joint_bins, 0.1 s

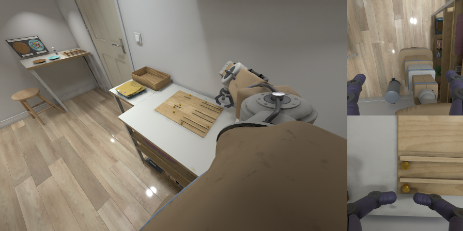R joints 75 67 -137 17 -48 50 64, 212 -785 37, 0 -7 -100, 100 4 0, 24, tips 0 -21 130, 0 20 131. L joints 156 0 -136 82 -58 70 -106, 384 142 410, 0 0 -100, 0 -100 0, 126, tips 0 75 146, 0 -74 147. Torso joints 511. Base. Head -50 45. Camera 72 -66 583, 45 -54 -71, -77 -64 0

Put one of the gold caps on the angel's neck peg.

122 127 127 127 138 131 136 48 128 128 128 128 128 128 128 128 128 128 128 128 128 255 128 128 128 128 128 128 128 128 128 128 128 128
